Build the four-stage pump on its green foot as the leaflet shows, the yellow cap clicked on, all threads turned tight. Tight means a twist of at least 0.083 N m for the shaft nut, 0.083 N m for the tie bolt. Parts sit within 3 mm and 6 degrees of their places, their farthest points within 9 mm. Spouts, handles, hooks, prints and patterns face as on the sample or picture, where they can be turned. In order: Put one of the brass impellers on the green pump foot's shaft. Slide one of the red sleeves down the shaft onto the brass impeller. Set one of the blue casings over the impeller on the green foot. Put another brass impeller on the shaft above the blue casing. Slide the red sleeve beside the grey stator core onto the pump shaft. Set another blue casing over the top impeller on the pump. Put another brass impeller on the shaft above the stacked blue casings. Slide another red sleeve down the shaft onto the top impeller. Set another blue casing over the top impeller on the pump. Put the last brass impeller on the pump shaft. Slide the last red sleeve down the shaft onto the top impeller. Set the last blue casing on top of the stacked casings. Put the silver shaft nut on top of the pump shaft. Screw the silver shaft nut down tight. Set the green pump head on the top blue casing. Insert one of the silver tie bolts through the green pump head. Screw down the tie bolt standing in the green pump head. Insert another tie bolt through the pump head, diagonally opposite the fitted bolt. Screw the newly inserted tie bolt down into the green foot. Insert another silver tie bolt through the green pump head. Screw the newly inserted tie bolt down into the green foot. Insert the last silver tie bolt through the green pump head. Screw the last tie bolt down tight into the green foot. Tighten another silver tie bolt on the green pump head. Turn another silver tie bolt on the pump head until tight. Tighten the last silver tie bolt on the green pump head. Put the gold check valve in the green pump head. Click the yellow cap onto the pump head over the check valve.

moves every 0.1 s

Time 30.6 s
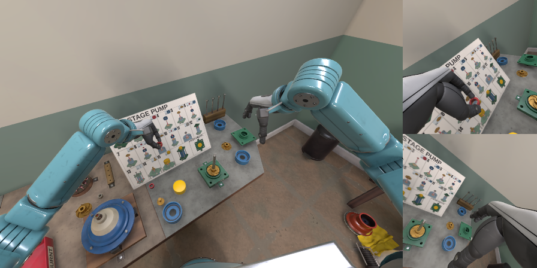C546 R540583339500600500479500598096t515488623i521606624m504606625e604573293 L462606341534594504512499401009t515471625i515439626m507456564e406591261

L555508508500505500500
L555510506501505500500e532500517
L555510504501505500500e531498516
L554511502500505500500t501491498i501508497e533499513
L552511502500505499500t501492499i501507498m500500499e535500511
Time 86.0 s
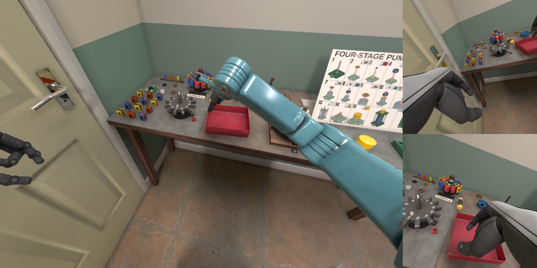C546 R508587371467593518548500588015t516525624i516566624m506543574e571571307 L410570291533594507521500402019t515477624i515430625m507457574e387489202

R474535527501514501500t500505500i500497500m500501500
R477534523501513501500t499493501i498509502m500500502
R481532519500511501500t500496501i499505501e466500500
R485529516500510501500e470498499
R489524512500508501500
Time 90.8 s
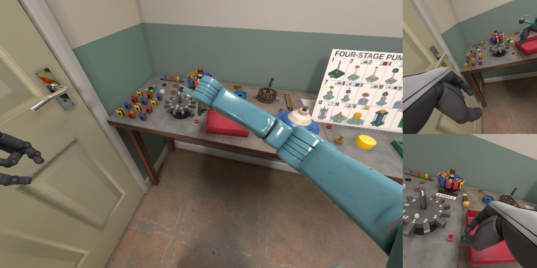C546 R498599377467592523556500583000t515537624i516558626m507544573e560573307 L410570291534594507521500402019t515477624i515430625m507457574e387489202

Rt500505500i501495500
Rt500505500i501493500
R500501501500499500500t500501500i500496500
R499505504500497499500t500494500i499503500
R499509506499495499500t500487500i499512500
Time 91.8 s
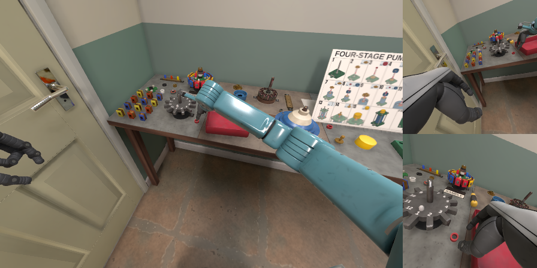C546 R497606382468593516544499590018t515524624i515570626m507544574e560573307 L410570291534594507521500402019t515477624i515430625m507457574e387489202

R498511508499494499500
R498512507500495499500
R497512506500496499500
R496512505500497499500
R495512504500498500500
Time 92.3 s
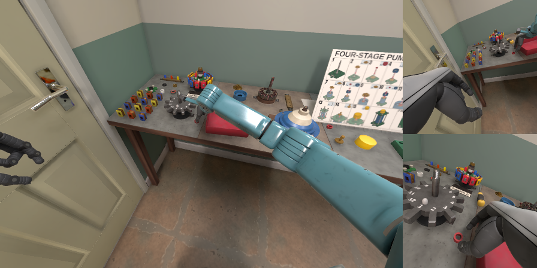C546 R496612385468594513536500593018t515524624i515570626m507544574e557574307 L410570291534594507521500402019t515477624i515430625m507457574e387489202

R495512503500499500500
R495511502
R495509502
R496507502
hold
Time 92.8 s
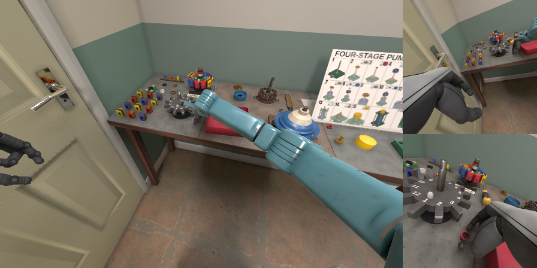C546 R493617386468594512535500594018t515524624i515570626m507544574e553574306 L410570291534594507521500402019t515477624i515430625m507457574e387489202

hold
Ri500497500
Rt500504501i500494500
Ri500493500
Rt500504500i500493499
Rt500506500i500493500
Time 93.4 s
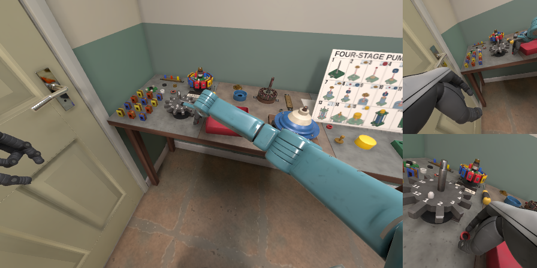C546 R493617386468594512535500594012t515526625i515563626m507544574e553574307 L410570291534594507521500402019t515477624i515430625m507457574e387489202

Rt500507500i501494500
Rt500503500i500497500
Rt501505498i501495498
Rt501510496i502491496m500500497
Rt501515495i502487495
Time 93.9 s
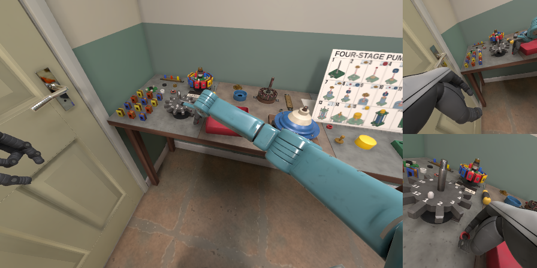C546 R493617386468594512535500594009t516528624i516560625m507544573e553574306 L410570291534594507521500402019t515477624i515430625m507457574e387489202

Rm500500497
R500501500t500511497i501491497m500500497
Rt500507499i501495499m500500497
Ri501494499m500500497
Rt499509499i501492498m500500497
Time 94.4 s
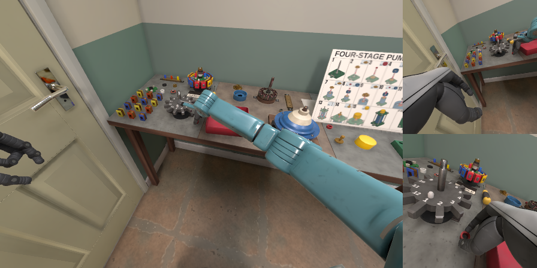C546 R493617386468594512535500594009t516528624i516561626m507544568e553574306 L410570291534594507521500402019t515477624i515430625m507457574e387489202

Rt500510498i502490497m500500497
R500498500t500512497i502488496m500500497
R501490499500499500500t500513496i502487495m500500497
R502479496500497500500t500510497i501490496m500500497
R506471485500493500500t500506498i500494498m500501498e524495503
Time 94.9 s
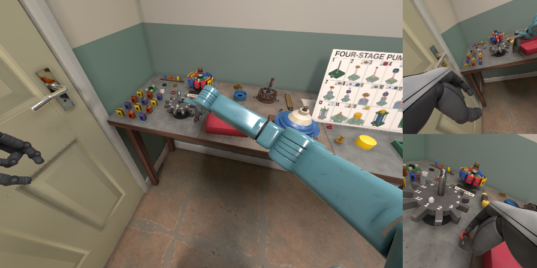C546 R494611385468594511532500595009t515528624i516560625m507545564e555574307 L410570291534594507521500402019t515477624i515430625m507457574e387489202

R510469474500489500500i501495499m500500499e537497501
R514470464500485500500t501507498i501494498m500500501e545500497
R516471458500482500500t501509498i502492497e547500493
R517470455500480500500t501510498i502490497m499500500e546496491
R519469456500480500500t501511498i502489497m500500499
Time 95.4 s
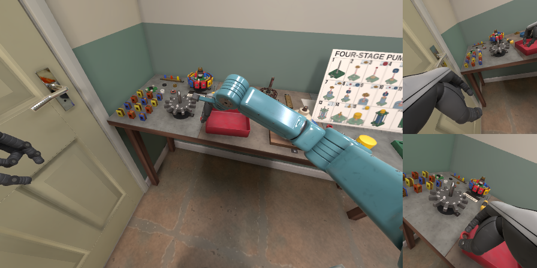C546 R501595365466594503503498600009t515529624i516560625m506545564e577573305 L410570291534594507521500402019t515477624i515430625m507457574e387489202

R520469458499480500500t501512497i501488496
R522469459499480500500t501513497i501487496
R524468460499480500500
R525468462500480500500
R526469465500481500500
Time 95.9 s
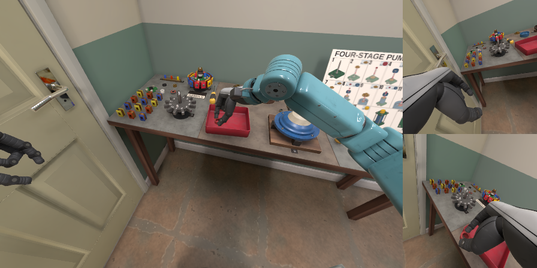C546 R514579344467594492469498595008t515529624i516560625m507545563e597566299 L410570291534594507521500402019t515477624i515430625m507457574e387489202

R525470468499482500500
R522473472499484500500
R519477477500486501500
R517481481500489501500
R513485485499491500500t501512497
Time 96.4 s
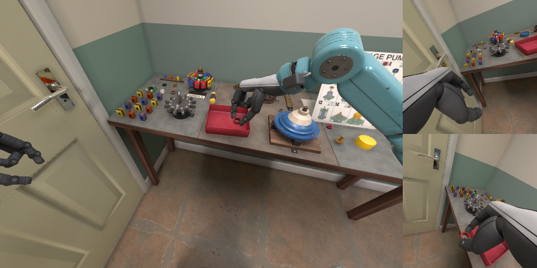C546 R525567331470594484447497584008t515529624i516560625m507545563e610559292 L410570291534594507521500402019t515477624i515430625m507457574e387489202

R507492492t501508498i502492497m500501499
Rt501505498i501494498m499500500
Rm500500501
hold
Rm500500502
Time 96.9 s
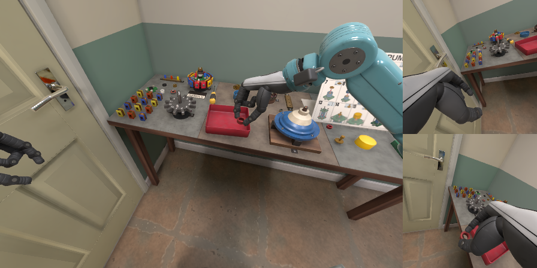C546 R526566329470594482444498583009t516528624i516560625m507545564e611558291 L410570291534594507521500402019t515477624i515430625m507457574e387489202

B502498497
B506493491
B512486482
B518479474
B523472466
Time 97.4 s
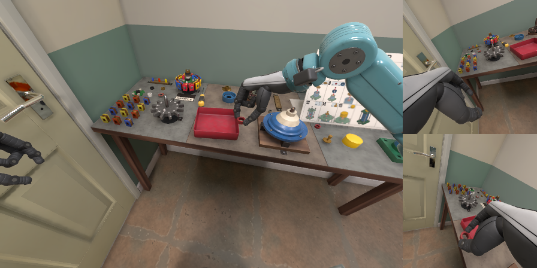C546 R526566329471594482444498583009t516528624i516560625m506545565e609558291 L410571291534594507521500402019t515477624i515430625m507457574e386489199

R501500501 B528466459
B532461453
B535457448
B537453443
B539450439
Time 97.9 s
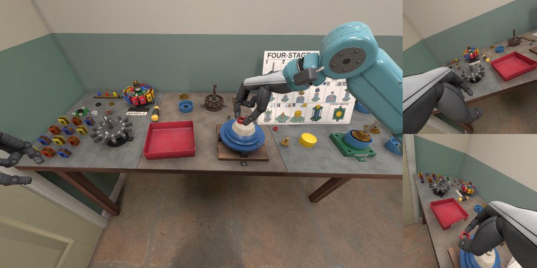C546 R526566329471594482444498583009t516528624i516560625m506545565e607558291 L410571291534594507521500402019t515477624i515430625m507457574e385489197

B541448436
B542447435
B542446435
B542447436
B541448437
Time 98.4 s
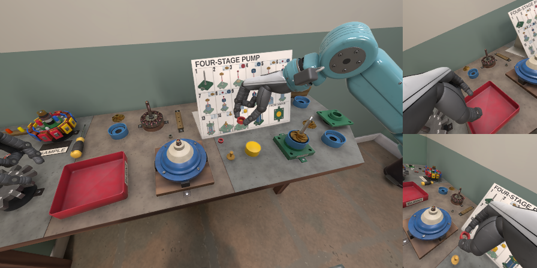C546 R526566329470594482444498583009t516528624i516560625m506545565e607558291 L410570291534594507521500402019t515477624i515430625m507457574e385489196

B539451440
B536454445
B533459450
B529464455
Rt500506499 B525469461
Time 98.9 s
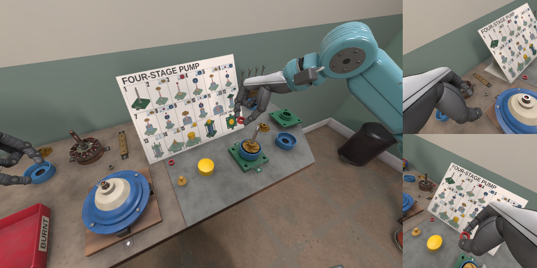C546 R526566329470594482444498583009t516528624i516560625m506545565e608558291 L410570291534594507521500402019t515477624i515430625m507457574e385489198

B521475469
B516482477
B510488485
B504495493
hold
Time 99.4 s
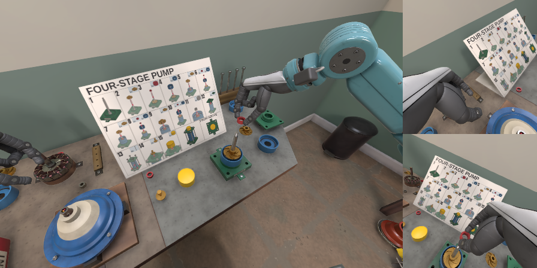C546 R526566329470594482444498583010t516528624i516560625m506545565e611558291 L410570291533594507521500402019t515477624i515430625m507457574e387489202

hold
hold
hold
hold
hold
